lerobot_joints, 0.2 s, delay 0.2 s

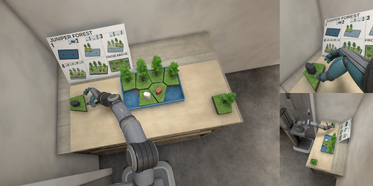R joints 15 51 31 84 -111 -26 131, 613 229 123, -10 80 -59, 99 13 0, 46, tips 12 10 105, 18 68 105, 3 69 105. Torso joints 499. Base. Camera 260 -72 961, 37 1 -93, -15 -99 -7
{"j1.pos": 14.8, "j2.pos": 50.8, "j3.pos": 31.1, "j4.pos": 83.6, "j5.pos": -110.5, "j6.pos": -26.4, "j7.pos": 131.0, "grip.pos": 57, "thumb_x.pos": 12.5, "thumb_y.pos": 9.8, "thumb_z.pos": 104.7, "index_x.pos": 17.5, "index_y.pos": 68.4, "index_z.pos": 105.2, "middle_x.pos": 3.2, "middle_y.pos": 69.0, "middle_z.pos": 105.2, "t1.pos": 498.6, "forward.pos": 0.0, "left.pos": 0.0, "turn_left.pos": 0.0}

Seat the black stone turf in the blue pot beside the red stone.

{"j1.pos": 5.2, "j2.pos": 58.2, "j3.pos": 25.9, "j4.pos": 70.8, "j5.pos": -117.0, "j6.pos": -29.8, "j7.pos": 138.1, "grip.pos": 58, "thumb_x.pos": 12.4, "thumb_y.pos": 9.3, "thumb_z.pos": 104.6, "index_x.pos": 17.5, "index_y.pos": 68.5, "index_z.pos": 105.3, "middle_x.pos": 3.2, "middle_y.pos": 68.8, "middle_z.pos": 105.2, "t1.pos": 498.6, "forward.pos": 0.0, "left.pos": 0.0, "turn_left.pos": 0.0}
